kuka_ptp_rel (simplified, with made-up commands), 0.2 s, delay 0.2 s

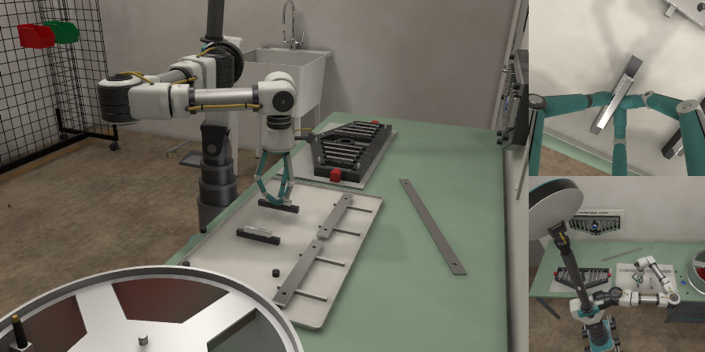R joints 94 115 -86 125 -88 91 -62, 263 -477 53, 0 0 -100, -31 -95 0, 5, tips 0 -12 196, 3 6 196, -3 6 196. Torso joints 264. Base. Camera 349 -1563 611, -10 91 -41, 99 11 0

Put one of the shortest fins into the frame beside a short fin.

PTP_REL {A1 0.46, A2 -9.46, A3 0.92, A4 2.63, A5 1.05, A6 0.95, A7 12.19}
GRIP(73.5)
